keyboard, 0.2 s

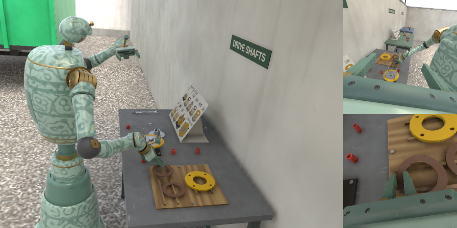R 28 839 1251, 67 71 19, 27 0 -96, 17. L -221 409 1741, 39 15 -91, -92 14 -37, 110. Base. Camera 890, 4 40 91, 100 -10 0

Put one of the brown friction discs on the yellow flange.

R> a1 r33 w4 x17
